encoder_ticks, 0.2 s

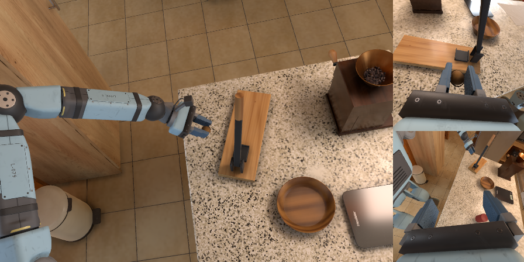R joints 64 22 -27 117 -76 85 -35, 447 -67 434, -13 87 -47, 87 33 36, 94. L joints 18 109 -56 100 28 26 -119, 476 690 134, 81 -33 -48, -37 -93 2, 28. Torso joints 383. Camera 543 200 1149, -8 43 -90, 98 -12 -15
2778,2301,1737,3383,1186,3018,1651,94,2247,3293,1414,3189,2372,2348,699,28,383

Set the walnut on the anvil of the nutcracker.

2777,2302,1739,3384,1187,3018,1651,94,2187,3224,1504,3140,2286,2356,733,25,383
